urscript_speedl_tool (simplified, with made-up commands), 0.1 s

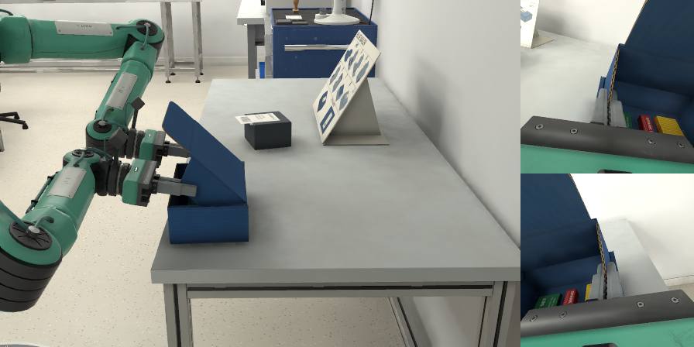R -139 458 1070, 98 18 2, 2 4 -100, 2. L -149 460 1283, 98 19 8, 8 -3 -100, 2. Base. Camera 1349, 0 37 93, 100 1 0

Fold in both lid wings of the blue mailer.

right: speedl(in_tool([0.010, 0.006, -0.003, -0.01, -0.01, 0.02]), a=5)
right: rq_move(194)
left: speedl(in_tool([0.000, 0.000, 0.000, 0.00, 0.00, 0.00]), a=5)
left: rq_move(255)
set_base([0.000, 0.000, 0.00])
